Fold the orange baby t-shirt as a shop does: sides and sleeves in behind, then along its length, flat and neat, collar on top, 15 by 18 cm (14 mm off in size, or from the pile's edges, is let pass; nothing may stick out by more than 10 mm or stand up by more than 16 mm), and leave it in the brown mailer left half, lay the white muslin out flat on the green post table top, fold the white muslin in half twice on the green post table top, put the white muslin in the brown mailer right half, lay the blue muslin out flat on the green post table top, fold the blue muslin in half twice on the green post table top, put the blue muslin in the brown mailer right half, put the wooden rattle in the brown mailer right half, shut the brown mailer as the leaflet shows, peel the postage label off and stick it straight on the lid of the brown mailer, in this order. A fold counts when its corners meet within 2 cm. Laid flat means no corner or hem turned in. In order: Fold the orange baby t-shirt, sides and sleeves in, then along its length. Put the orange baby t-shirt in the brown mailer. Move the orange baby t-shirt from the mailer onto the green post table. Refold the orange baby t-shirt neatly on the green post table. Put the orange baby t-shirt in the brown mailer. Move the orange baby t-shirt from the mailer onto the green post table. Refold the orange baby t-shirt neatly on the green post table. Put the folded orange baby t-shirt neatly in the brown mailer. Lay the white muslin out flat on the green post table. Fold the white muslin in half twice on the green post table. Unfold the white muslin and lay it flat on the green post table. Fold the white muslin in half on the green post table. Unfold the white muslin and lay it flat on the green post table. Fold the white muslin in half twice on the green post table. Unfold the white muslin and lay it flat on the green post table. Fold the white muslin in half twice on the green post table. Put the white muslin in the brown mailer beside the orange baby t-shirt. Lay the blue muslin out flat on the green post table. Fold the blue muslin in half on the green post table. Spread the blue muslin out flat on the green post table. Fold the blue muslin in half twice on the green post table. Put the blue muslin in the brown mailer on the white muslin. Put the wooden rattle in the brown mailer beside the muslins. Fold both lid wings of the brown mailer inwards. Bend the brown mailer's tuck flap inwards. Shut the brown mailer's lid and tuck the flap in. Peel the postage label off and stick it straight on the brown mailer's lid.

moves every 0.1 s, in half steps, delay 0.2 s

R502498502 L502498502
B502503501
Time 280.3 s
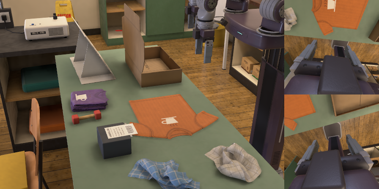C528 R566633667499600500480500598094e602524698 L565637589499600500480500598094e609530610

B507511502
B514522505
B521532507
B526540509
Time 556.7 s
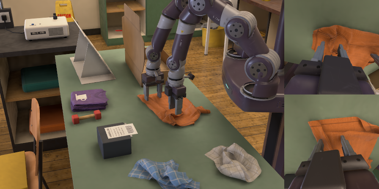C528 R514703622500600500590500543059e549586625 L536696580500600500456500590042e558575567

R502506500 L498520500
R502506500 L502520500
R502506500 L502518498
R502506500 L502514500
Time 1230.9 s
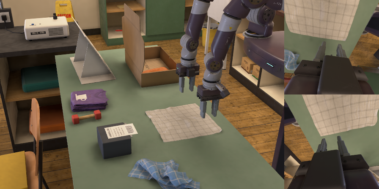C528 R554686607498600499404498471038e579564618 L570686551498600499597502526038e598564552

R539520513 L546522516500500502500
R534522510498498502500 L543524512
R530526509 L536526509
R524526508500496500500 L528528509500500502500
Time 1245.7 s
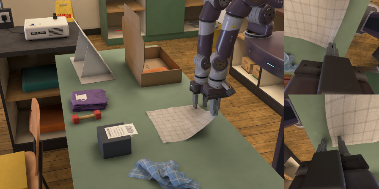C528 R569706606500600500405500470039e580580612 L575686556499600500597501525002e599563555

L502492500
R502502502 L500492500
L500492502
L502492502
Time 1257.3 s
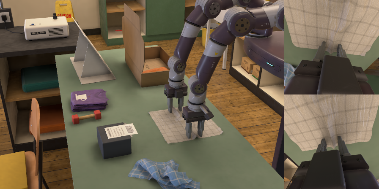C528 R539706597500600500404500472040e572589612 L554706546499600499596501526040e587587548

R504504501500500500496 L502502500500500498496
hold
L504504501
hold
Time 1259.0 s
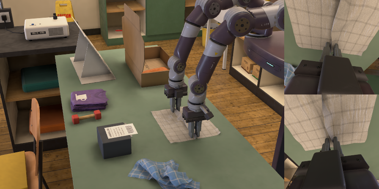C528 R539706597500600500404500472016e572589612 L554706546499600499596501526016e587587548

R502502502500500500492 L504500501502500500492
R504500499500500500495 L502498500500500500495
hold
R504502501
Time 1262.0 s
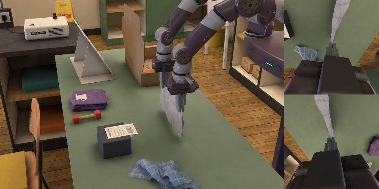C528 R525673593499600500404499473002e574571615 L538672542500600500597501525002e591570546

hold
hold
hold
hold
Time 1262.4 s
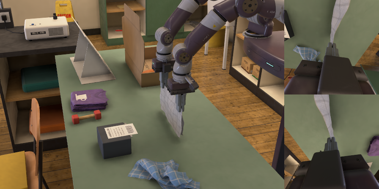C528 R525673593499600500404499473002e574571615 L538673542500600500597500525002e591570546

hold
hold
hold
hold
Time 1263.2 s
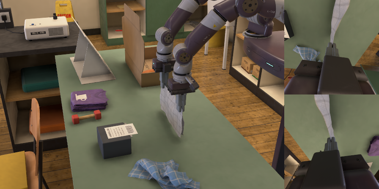C528 R527673594499600500404499473002e576569615 L540673542499600500597501525002e592569547

R547500513 L551500513
R552500515 L554500514
R554500516 L554500514
R556500516 L556500514
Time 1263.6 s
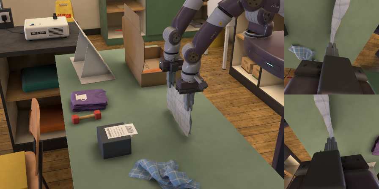C528 R536674596499600500404499473002e580564616 L549673545499600500597501525002e596563548

R556500516 L556500514
R554500514 L553500512
R549500513 L551500511500500498500
R543500512 L545500512
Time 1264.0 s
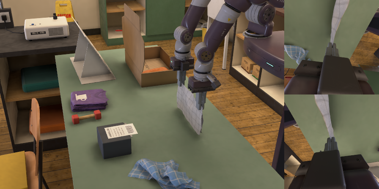C528 R548674600499600500404499473002e585559618 L561674548499600500597501525002e601558550

R534500510 L534500510
R526500507 L528502507
R513506504 L513506504
R500512500 L500510500
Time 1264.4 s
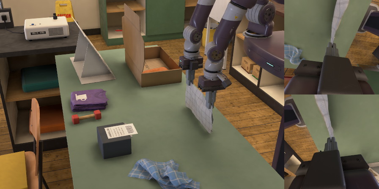C528 R556674602499600500404499473002e588557618 L570674550500600500597500525002e603556551

R493518497 L493516497
R489520498 L489520496
R483520497 L485522497
R478520494 L481522495
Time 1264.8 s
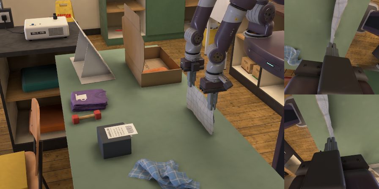C528 R556678602500600500404500473002e586560617 L569677550500600500597500525002e601559551

R478520492 L477520494
R476520492 L474518493
R475518495 L476518492
R477518494 L477520494
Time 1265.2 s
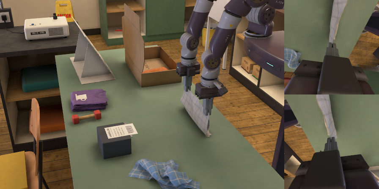C528 R551683601500600500404500473002e582566616 L564682549500600500597500525002e597565550

R477518494 L477520494
R476520492 L477518494
R476520492 L477518494
R478520494 L478520494
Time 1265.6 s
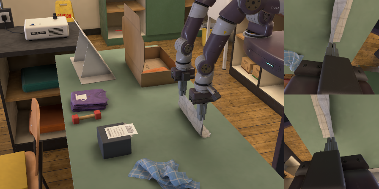C528 R545687599500600500404500473002e578572615 L559687547500600500597500525002e593571549

R478520494 L478522494
R478520494 L478520494
R478522494 L478520494
R478522494 L478522494
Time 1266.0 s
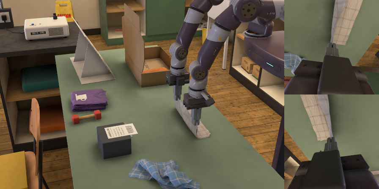C528 R539692598500600500404500473002e575578614 L553692546500600500597500525002e590577548

R478520494 L478522494
R478520494 L477520494
R477520494 L477520494
R477520494 L478520494
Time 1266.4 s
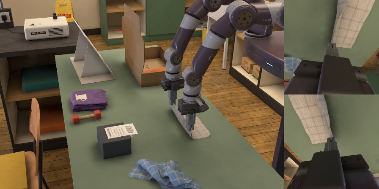C528 R534698596500600500404500473002e572585613 L548697544500600500597500525002e587584547

R481520495 L481518495
R483516495 L483518495500500502500
R487512496499502504500 L485514497499500506500
R489510496498502509500 L489508498498500509500
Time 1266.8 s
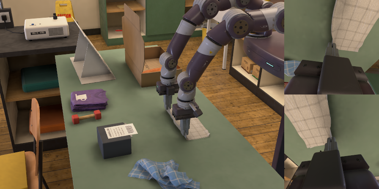C528 R529703595500600500404500473002e569592613 L543702543500600500597500525002e585591546

L496504499
hold
R500498500
hold
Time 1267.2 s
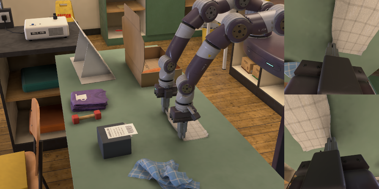C528 R527704594496600499404496474002e569593613 L540704542497600499597504525002e585592546

hold
hold
R500498500500500500510 L500498500500500500510
R496500499500500500518 L498498498500500500518
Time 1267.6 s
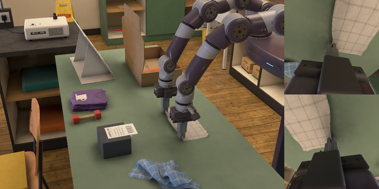C528 R527704594496600499404496474002e569593613 L540704542497600499597504525002e585592546

R493500497 L494498499
R493498497500500500510 L492498500500500502510
R491498498 L491498498
R492498500500500500510 L493498497500500500510
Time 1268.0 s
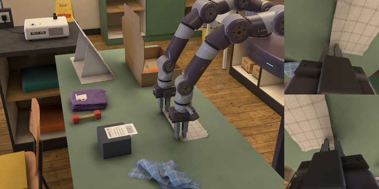C528 R525705593497600499404497474030e569594613 L539704542496600499597504525030e585593546

R491498498 L491498498
R491494498 L489494498
R496484499500500502500 L496484499
R498470498 L500472498500500502500
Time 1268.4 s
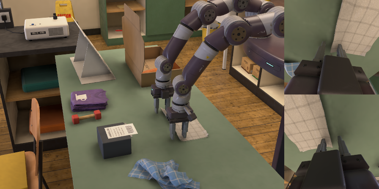C528 R523704593497600499404497474040e568596613 L536704541496600499597504525040e584594546

R500458500498498502500 L502458498498500502500
R502454500498502502500 L502452498498500502500
R504456499500514500500 L503456495502500502500
R507462497500526498504 L506462491508500500500
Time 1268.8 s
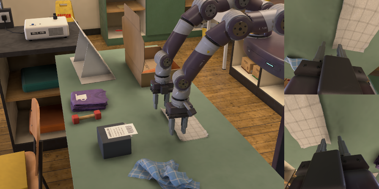C528 R522696593495600498403495474040e569589613 L536696541495600498597506525040e586587546

R513468493500532498500 L512466486510500500500
R517470491502532498500 L519470480508500499503
R520472488502532498500 L522472476508500499500
R524476487499532496503 L523474473508500500500
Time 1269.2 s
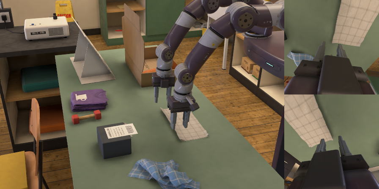C528 R524689591496600500400496496044e571582612 L538688537495600504597504525043e588580542

R526480487499532496500 L527476472508500500500
R526482485500534498500 L525478473510500498500
R528486485500534498500 L525482473510500498500
R525488483499532496503 L526484475508500499503
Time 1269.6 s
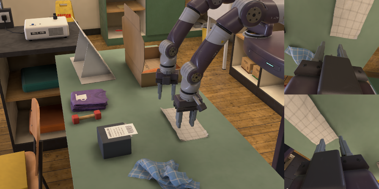C528 R530685588498600500403498522047e574578611 L543683531495599511597502525043e592575536

R521492484500532498500 L522484477508500500500
R520496486500532498500 L519486480508500500500
R520498486500532498500 L519488482508500500500
R518498486500532500500 L517488483508500500504
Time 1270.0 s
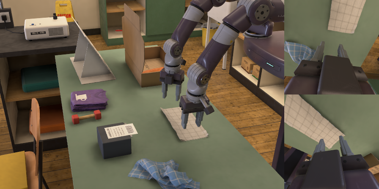C528 R534683584499600500411499546050e577576608 L548680526495598518597501525046e595572530

R517498484500532500500 L515488483507500503500
R517498484500534500503 L517488484507500503500
R517498484500534500500 L518490486508500500500
R517498483500532500500 L516490487508500500505
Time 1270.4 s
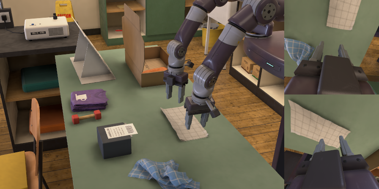C528 R538683581500600500426499567053e579575606 L551678522493597523597501525050e598570526

R517500483500532500500 L513492485507500503500
R517500484498532500500 L516492487507500503500
R517498484498532500500 L516490487509500502500
R517498484500532500503 L516490487509500502504
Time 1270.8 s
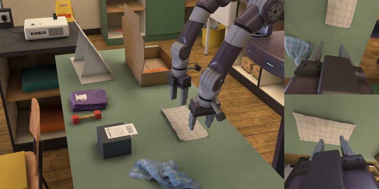C528 R541683576499600500445500584053e580575603 L555676518492595529597501525055e600569522

R515498485500530500500 L516492487506500501500
R514498487500526500500 L512492488504500501500
R513498492500522500500 L511494492504500501500
R509498494500516500500 L509494496504502501500
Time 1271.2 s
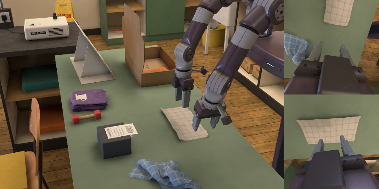C528 R544683573499600500466499594056e582574601 L558675515490593534597501525059e602569518

hold
L500498500500500500500
L500498502
hold
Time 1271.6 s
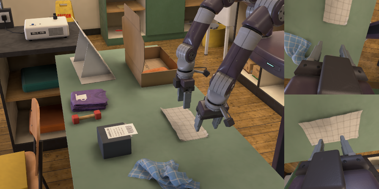C528 R545683571499600500473499596056e583574600 L558674514490593536597501525059e603569517

hold
hold
R503498504 L503498504
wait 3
R503508504
R503518504
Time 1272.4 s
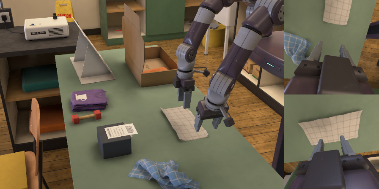C528 R546683572500600500473499596056e583574600 L559674514490593536597500525059e603569517

R503524504
R502530502
R504538501
R505540503
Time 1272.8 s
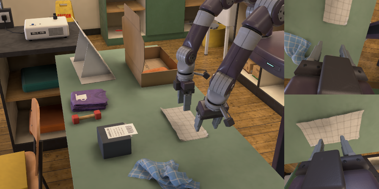C528 R546688572500600501473499596056e582579600 L559674514490593536597500525059e603569517

R505542503
R502542502
R502538502
R500532502
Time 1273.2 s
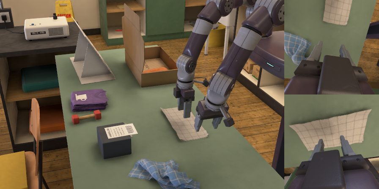C528 R546698572500600501473499596056e580586598 L559674514490593536597501525059e603569517

R501526504
R501518504
R502510502
hold
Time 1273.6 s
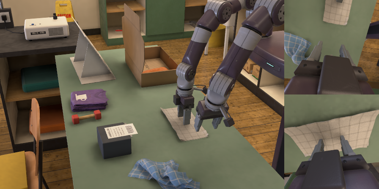C528 R546705572500600501473499596056e579592597 L559674514490593536597501525059e603569517

hold
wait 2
R502500502
R502502502
R500504502
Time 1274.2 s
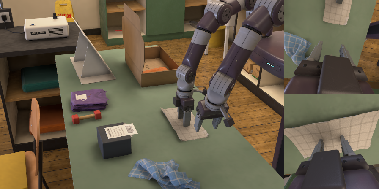C528 R546706572500600500473499596056e579592597 L559674514490593536597500525059e603569517

R500504502
R502506502 L501498504
R502506502500500500496
R503504504 L500498502
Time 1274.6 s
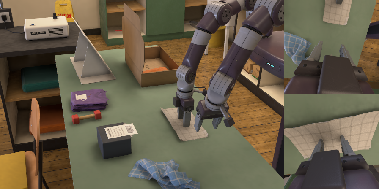C528 R546706572499600500473500596056e579593597 L559674514490593536597501525059e603569517

hold
hold
R503504504500500500496
hold
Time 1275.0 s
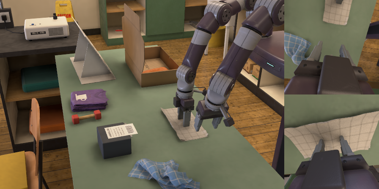C528 R546706572499600500473500596052e579593597 L559674514490593536597500525059e603569517

hold
hold
R503504504502500500495
hold
hold
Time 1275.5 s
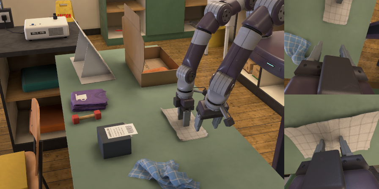C528 R546706572499600500473500596043e579593597 L559674514490593536597501525059e603569517

hold
R503506504500500500496
hold
R503504506
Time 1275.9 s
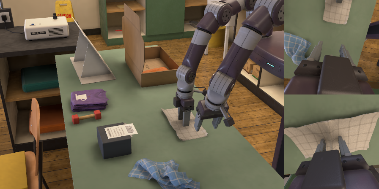C528 R546706571499600500472500596040e579593597 L559674514490593536597501525059e603569517

hold
R503504506502500500496
hold
hold
hold
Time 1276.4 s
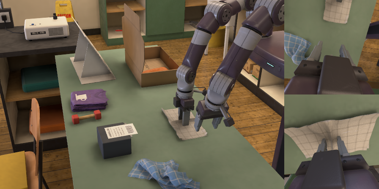C528 R546706572499600500472500596036e579593597 L559674514490593536597500525059e603569517

R503504504500500500496
hold
hold
hold
R503506506502500500495
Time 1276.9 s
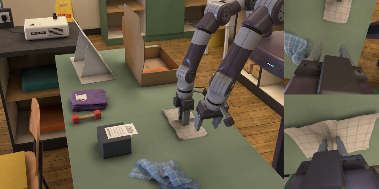C528 R546706572499600500472500596032e579593597 L559674514490593536597501525059e603569517

hold
R503504506
hold
R503504504500502498496
hold
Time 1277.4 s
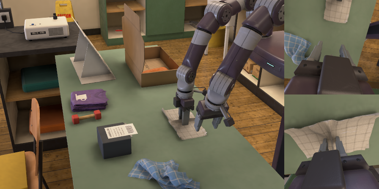C528 R546706572499600500472500596028e579593597 L559674514490593536597500525059e603569517

R503506506500500500500
hold
R503504504502500500496
hold
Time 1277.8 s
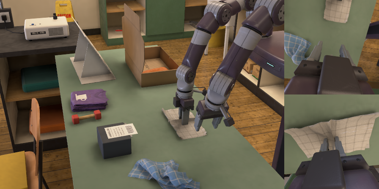C528 R546706572499600499473500596024e579593597 L559674514490593536597501525059e603569517

R503504504500500500500
hold
R503504504500500500495
hold
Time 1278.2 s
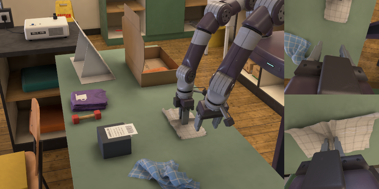C528 R546706572499600500472500596020e579593597 L559674514490593536597501525059e603569517

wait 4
R503504506500500500495
R505502505
R505502505502500500497
hold
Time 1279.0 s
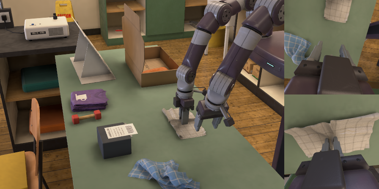C528 R546706572499600500472500596011e579592597 L559674514490593536597501525059e603569517

R503504504
hold
hold
hold
R503506506
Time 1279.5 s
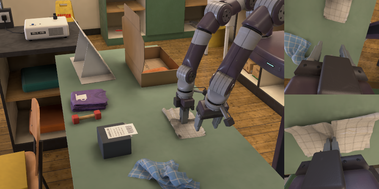C528 R546706572499600500472500596007e579592597 L559674514490593536597501525059e603569517

hold
R503504506500500498495
hold
hold
R505504503
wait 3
R503506504
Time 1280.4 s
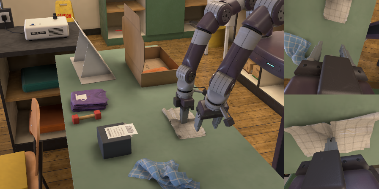C528 R546706572500600500472500596002e579592597 L559674514490593536597501525059e603569517

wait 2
R503498504 L502498502
R503488504 L502498500502500500500
R502476502 L504498497
R502466502 L507498497502500502500
R502460502 L509498496502500502500
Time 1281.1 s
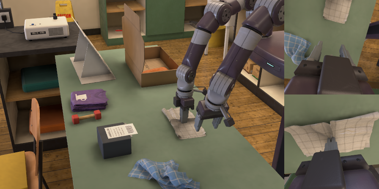C528 R546705572500600500472500596002e579590598 L559674514490592537597500525059e603569516

R502456502 L507498497502500502500
R502456502 L505500495504500501500
R502456500 L505500495504500501500
R502456498 L507498493504500501500
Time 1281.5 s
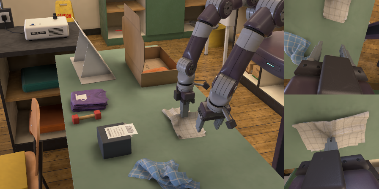C528 R547696572500600500472500596002e581582599 L560674512489591539597501525059e604570514

R504454497 L506498491506500501500
R504456497 L506498491506500501500
R503458495 L505498493505500503500
R504464491 L505498493505500503500
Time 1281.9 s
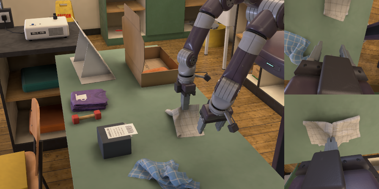C528 R547686571500600500472500596002e583575600 L561674510489590543597500525059e605572511

R505470485 L506498491506500501500
R508476476 L506498491506500501500
R510480468 L504498491504500501500
R512482465 L505498493504498501500
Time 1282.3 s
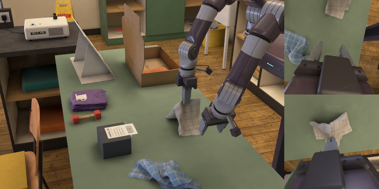C528 R548679568500600500472500596002e586571599 L562674508488587547597500525059e606573508

R511482470 L505496495504500501500
R508486476 L503496495504500501500
R507488482 L504498497
Le491496485
